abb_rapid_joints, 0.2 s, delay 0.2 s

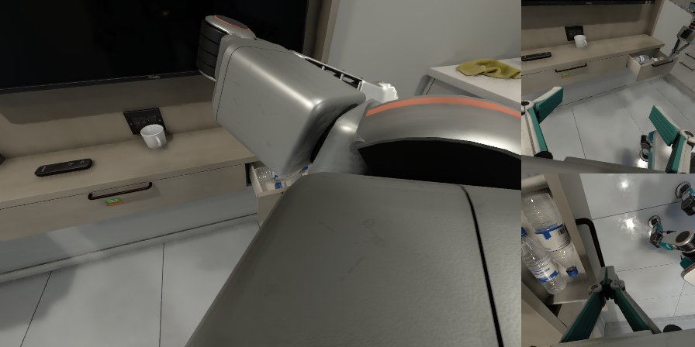R joints 119 17 102 137 57 108 127, 241 -549 773, 25 17 -95, -71 70 -6, 0. L joints 60 49 -30 144 -119 75 -24, 461 72 973, 27 -84 -47, -96 -24 -13, 144. Torso joints 159. Camera 179 -72 1242, 35 -63 -69, -88 -48 0
T_ROB_R: MoveAbsJ [119.5,17.1,102.0,137.1,56.8,107.5,126.6], vmax, fine, tool0;
T_ROB_R: g_MoveTo 0.0;
T_ROB_L: MoveAbsJ [60.5,49.2,-29.5,143.8,-118.9,74.9,-23.7], vmax, fine, tool0;
T_ROB_L: g_MoveTo 144.0;
Set_torso [158.9];

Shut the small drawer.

T_ROB_R: MoveAbsJ [117.8,25.8,113.3,135.7,64.2,106.2,118.5], vmax, fine, tool0;
T_ROB_L: MoveAbsJ [60.1,49.3,-29.6,143.7,-118.8,74.7,-23.9], vmax, fine, tool0;
Set_torso [160.1];
